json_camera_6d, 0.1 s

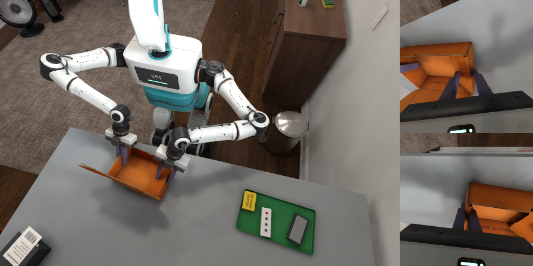R -364 135 975, -17 83 54, 92 32 -20, 9. L -156 196 896, -34 69 63, 90 44 1, 43. Base. Camera 934, -3 -49 -87
{"right": {"position": [-0.364, 0.135, 0.975], "rotation": [0.342, -0.462, 0.818, 0.924, 0.323, -0.204], "gripper": 0.009}, "left": {"position": [-0.156, 0.196, 0.896], "rotation": [0.274, -0.569, 0.775, 0.898, 0.440, 0.006], "gripper": 0.043}, "base": [0.000, 0.000, 0.000]}

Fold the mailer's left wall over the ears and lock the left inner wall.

{"right": {"position": [-0.362, 0.136, 0.975], "rotation": [0.338, -0.466, 0.817, 0.928, 0.311, -0.206], "gripper": 0.000}, "left": {"position": [-0.157, 0.199, 0.913], "rotation": [0.317, -0.508, 0.801, 0.918, 0.377, -0.124], "gripper": 0.040}, "base": [0.000, 0.000, -0.001]}
